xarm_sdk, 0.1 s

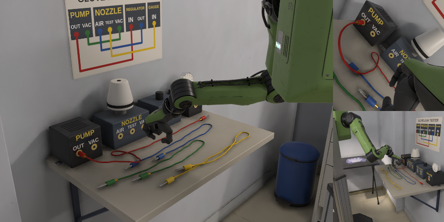R 372 -402 56, -10 -17 -98, 82 -57 1, 14, tips 18 27 106, 17 68 108, 6 44 74, -10 40 66. Base. Camera 314 613 570, 3 -93 -37, -100 -3 -1
arm.set_servo_cartesian([372.0, -401.7, 56.4, 179.2, 11.5, 55.2])
arm.set_gripper_position(126)
arm.move_thumb(17.6, 26.7, 106.2)
arm.move_index(17.2, 68.1, 107.7)
arm.move_middle(6.2, 43.8, 73.7)
arm.move_ring(-9.9, 40.4, 65.5)
base.move(0.0, 0.0, 0.0)

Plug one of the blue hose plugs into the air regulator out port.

arm.set_servo_cartesian([358.6, -406.5, 44.1, 179.4, 10.2, 52.7])
arm.set_gripper_position(129)
arm.move_thumb(17.4, 26.4, 105.8)
arm.move_index(16.6, 68.6, 108.3)
arm.move_middle(6.2, 43.8, 73.8)
arm.move_ring(-9.9, 40.4, 65.6)
base.move(0.2, 0.0, 0.0)
